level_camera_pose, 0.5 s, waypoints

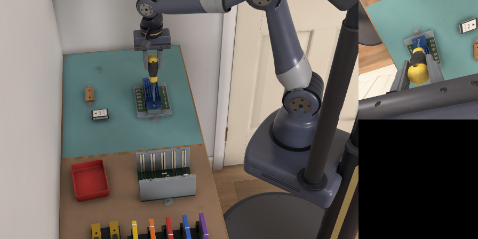R -83 1023 1330, 0 100 0, -99 0 -11, 31. Base. Camera 1245, 0 69 72, 100 0 0
R479756583500600500401500489031 B500500500

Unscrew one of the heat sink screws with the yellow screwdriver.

R479757583500600500434500576000
